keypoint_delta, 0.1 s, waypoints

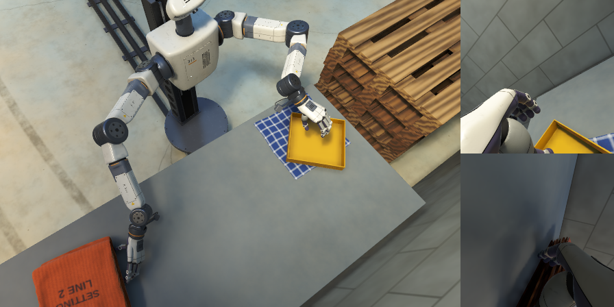R -395 1184 52, -73 55 -40, 53 10 -84, 96, tips 16 -13 123, 21 106 124, 4 106 125, -12 106 122, -37 121 88. L 365 1004 546, 32 91 -27, -70 42 58, 60, tips 15 -9 124, 21 -84 125, 4 -84 125, -12 -85 122, -28 -87 109. Base. Camera 2006, 2 91 40, 100 -2 0

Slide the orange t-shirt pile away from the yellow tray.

R493498492503504506499503503t500501500i500500500m500500500r499501500l500501498 L499501501498501500504496496t500500500i500500500m500500500r500500500l500499500 B500500500
